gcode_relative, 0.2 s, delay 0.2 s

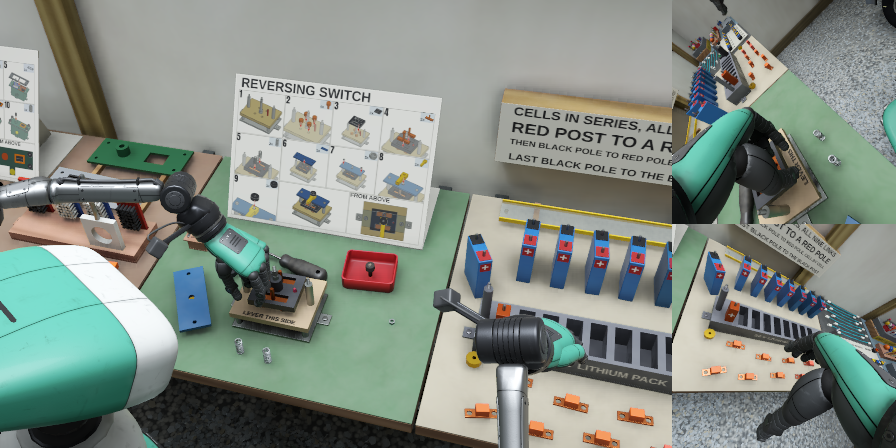R 534 -308 1069, 0 0 -100, 100 0 0, 96, tips 15 -12 123, 21 106 124, 4 106 125, -13 107 122, -28 104 102. L 432 172 957, -1 -2 -100, -33 95 -1, 13, tips 15 -27 125, 15 -67 126, 7 -43 74, -10 -40 66, -21 -39 60. Base. Camera -41 -550 1926, 50 52 -69, 68 -73 -5

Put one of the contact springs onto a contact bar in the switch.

T2 G91 G1 X-7.8 Y-1.3 Z-18.2 A0.0 B0.0 C0.1 S12.5
